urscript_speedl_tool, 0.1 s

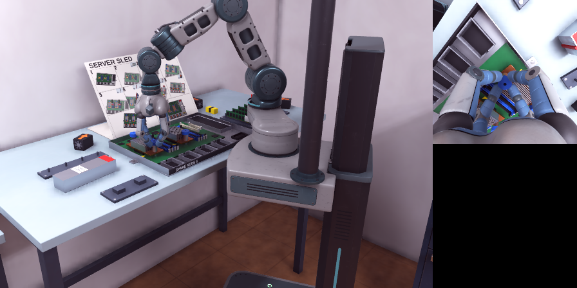R -201 519 1256, 0 100 0, -76 0 65, 21, tips 0 -20 157, 20 0 157, 0 20 157, -20 0 157. Base. Camera 584, 0 39 92, 100 0 0

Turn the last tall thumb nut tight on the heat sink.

speedl(in_tool([0.000, 0.000, 0.000, -0.02, -0.05, 2.08]), a=5)
rq_move(245)
set_thumb([0.000, 0.000, 0.000])
set_index([0.000, 0.000, 0.000])
set_middle([0.000, 0.000, 0.000])
set_ring([0.000, 0.000, 0.000])
set_base([0.000, 0.000, 0.00])
